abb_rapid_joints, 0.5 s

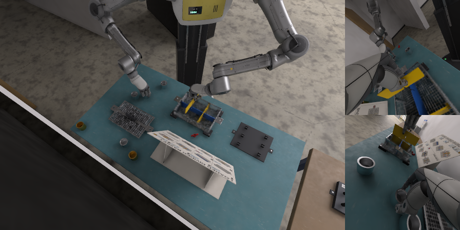R joints -32 61 -24 126 35 -29 -3, 292 -373 878, 0 -1 -100, 78 63 0, 28, tips 13 19 134, 16 80 136, 7 47 80, -11 43 72. L joints 61 31 -85 107 92 -43 -56, 432 -75 961, 4 -16 -99, 63 77 -10, 0, tips 18 -45 134, 18 -58 135, 7 -49 68, -11 -47 60. Torso joints 923. Base. Camera 1017 -243 1843, -49 3 -87, 11 99 -3
T_ROB_R: MoveAbsJ [-31.7,61.4,-24.3,125.8,34.8,-28.9,-2.6], vmax, fine, tool0;
T_ROB_R: g_MoveTo 27.9;
T_ROB_R: Set_thumb [13.4,19.2,134.0];
T_ROB_R: Set_index [16.3,79.7,135.6];
T_ROB_R: Set_middle [6.6,46.9,80.0];
T_ROB_R: Set_ring [-11.0,43.4,71.7];
T_ROB_L: MoveAbsJ [60.9,31.1,-85.0,107.4,91.5,-43.2,-56.1], vmax, fine, tool0;
T_ROB_L: g_MoveTo 0.0;
T_ROB_L: Set_thumb [17.7,-45.2,133.7];
T_ROB_L: Set_index [18.3,-57.5,135.0];
T_ROB_L: Set_middle [7.1,-48.8,67.8];
T_ROB_L: Set_ring [-11.4,-46.9,60.3];
Set_torso [922.6];
Set_base [0.0,0.0,0.0];

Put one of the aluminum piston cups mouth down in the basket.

T_ROB_R: MoveAbsJ [-31.6,61.3,-24.4,125.7,34.8,-28.9,-2.7], vmax, fine, tool0;
T_ROB_R: g_MoveTo 8.7;
T_ROB_R: Set_thumb [16.8,56.4,123.0];
T_ROB_R: Set_index [20.9,42.6,123.1];
T_ROB_R: Set_middle [6.7,46.9,74.5];
T_ROB_R: Set_ring [-11.0,43.5,66.5];
T_ROB_L: MoveAbsJ [60.5,31.5,-85.1,108.1,90.4,-42.3,-56.2], vmax, fine, tool0;
T_ROB_L: Set_thumb [22.7,-76.7,117.7];
T_ROB_L: Set_index [24.0,-26.1,117.4];
T_ROB_L: Set_middle [7.0,-47.9,67.9];
